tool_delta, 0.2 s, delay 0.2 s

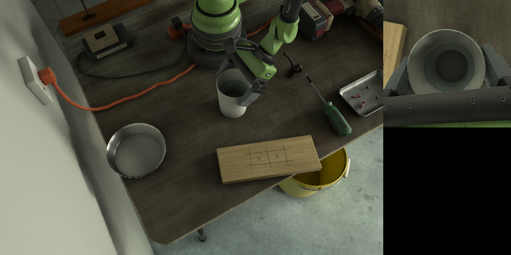R 55 666 477, -61 72 -32, -47 0 88, 91. Camera 1498, -7 87 48, 100 8 0

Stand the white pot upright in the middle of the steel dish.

R500500500500500500495
